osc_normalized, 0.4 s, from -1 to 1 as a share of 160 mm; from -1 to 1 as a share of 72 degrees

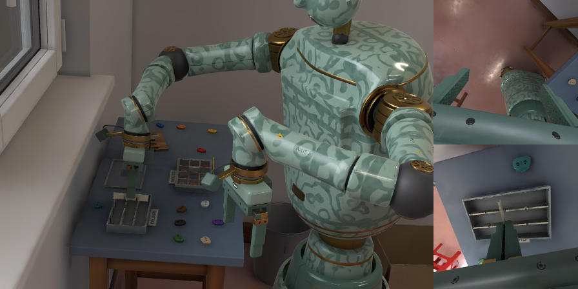R 546 -137 65, 12 15 -98, -35 -92 -18, 1. L 455 280 190, -1 0 -100, 0 -100 0, 110. Base. Camera 963 1216 868, -39 -82 -42, -92 39 7

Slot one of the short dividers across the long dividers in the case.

[0.091, 0.207, -0.080, 0.018, -0.009, -0.028, 1.00, 0.000, 0.000, 0.000, 0.000, 0.000, 0.000, -1.00, 0.000, 0.000, 0.000]
